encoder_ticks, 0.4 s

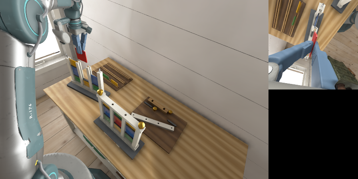R joints -37 34 70 1 77 -60, 533 386 1080, -3 0 -100, -99 -12 2, 2. Torso joints 144. Base. Camera 141 -202 1500, 60 32 -73, 56 -82 11
1625,2440,2840,2058,2923,1365,2,144,0,0,2048

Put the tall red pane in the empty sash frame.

1622,2454,2867,2061,2888,1366,0,144,0,0,2048
